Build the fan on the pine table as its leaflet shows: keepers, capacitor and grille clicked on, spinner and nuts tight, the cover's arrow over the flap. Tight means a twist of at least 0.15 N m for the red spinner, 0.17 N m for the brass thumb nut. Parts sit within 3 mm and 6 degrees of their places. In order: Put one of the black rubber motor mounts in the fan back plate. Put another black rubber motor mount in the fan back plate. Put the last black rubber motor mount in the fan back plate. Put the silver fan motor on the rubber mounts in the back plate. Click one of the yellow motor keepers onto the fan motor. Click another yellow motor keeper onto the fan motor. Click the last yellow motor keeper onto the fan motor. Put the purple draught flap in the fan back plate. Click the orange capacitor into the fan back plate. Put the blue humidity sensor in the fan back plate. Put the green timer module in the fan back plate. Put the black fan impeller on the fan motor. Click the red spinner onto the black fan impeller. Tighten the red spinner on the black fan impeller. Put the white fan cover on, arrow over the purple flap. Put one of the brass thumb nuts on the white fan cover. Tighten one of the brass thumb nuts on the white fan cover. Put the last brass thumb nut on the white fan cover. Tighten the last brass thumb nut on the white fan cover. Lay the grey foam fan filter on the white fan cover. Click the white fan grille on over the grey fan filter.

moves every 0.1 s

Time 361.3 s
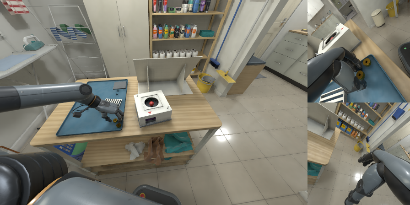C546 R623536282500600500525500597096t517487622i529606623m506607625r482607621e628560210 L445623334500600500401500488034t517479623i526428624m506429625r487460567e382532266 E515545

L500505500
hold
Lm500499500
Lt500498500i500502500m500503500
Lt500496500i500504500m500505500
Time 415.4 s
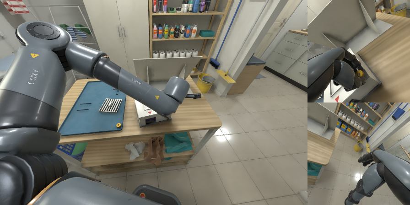C546 R623536282500600500525500597096t517487622i529606623m506607625r482607621e628560210 L520603342499600500509500400015t518470623i525438623m506439624r487458557e437523318 E515545

L499499501500511500500t501479493i499508498r500498499
Lt501480493
Lt500480493
Li499508497m500508496
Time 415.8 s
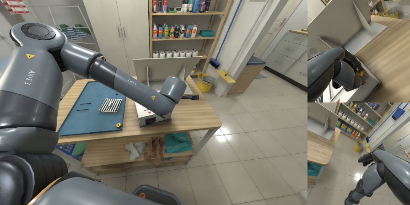C546 R623537282500600500525500597096t517487622i529606623m506607625r482607621e628560210 L520603342499600500503500400015t518470623i525438624m506439624r486457556e434523317 E515545

L500499501500502499500t500482494i500507497
L500499501500507499500m500508497
L500499501500514500500
L500499501501526500500t500480493i499508498m500509496e479500493
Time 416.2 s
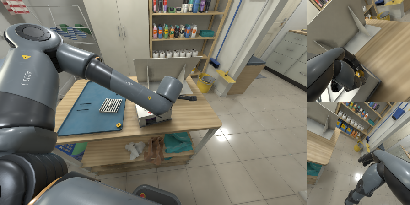C546 R623537282500600500525500597096t517487622i529606623m506607625r482607621e628560210 L520603342500600500493500400015t518470623i525438623m506439624r486457556e431524317 E515545

L500499501501532500500t500479493m500510496
L500498501500528500500
L500498501500519500500
L501499501501510499500t499480493m500509496
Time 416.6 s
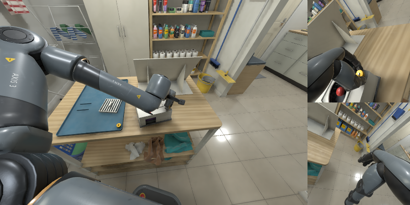C546 R623537282500600500525500597096t517487622i529606623m506607625r482607621e628560210 L520603342499600500456500410015t518470623i525438624m506439624r486457556e422525313 E515545

hold
Lt498481493m500508496
Lt498481494i500507498
L501498501500502500500t498482494
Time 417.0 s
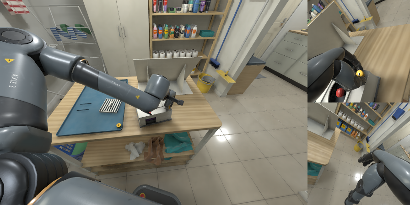C546 R623537282500600500525500597096t517487622i529606623m506607625r482607621e628560210 L520603342500600500453500412015t518470623i525438624m506439624r486457556e421525313 E515545

L501498500500507500500m500507497
L501499500500515500500
L501499500500527500500e488497492
L501498500500533500500
